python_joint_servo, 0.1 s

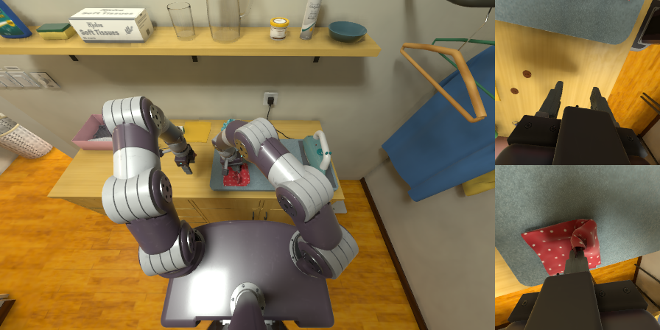R joints -38 47 23 71 -14 47 46, 441 52 964, 1 -22 -97, 4 -97 22, 2. L joints 14 29 30 91 0 29 -105, 445 285 986, 0 0 -100, -100 1 0, 54. Torso joints 816. Base. Head 0 57. Camera 13 2 1678, 54 0 -84, 0 -100 0
right.servo_j([-0.655, 0.815, 0.402, 1.239, -0.251, 0.829, 0.801])
right.gripper.move(0.002)
left.servo_j([0.244, 0.504, 0.531, 1.592, 0.007, 0.513, -1.826])
left.gripper.move(0.054)
torso.move(0.816)
base.move(0.000, 0.000, 0.000)
head.move(0.001, 1.000)

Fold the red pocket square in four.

right.servo_j([-0.685, 0.882, 0.381, 1.178, -0.270, 0.871, 0.840])
right.gripper.move(0.000)
left.servo_j([0.244, 0.504, 0.531, 1.592, 0.008, 0.513, -1.827])
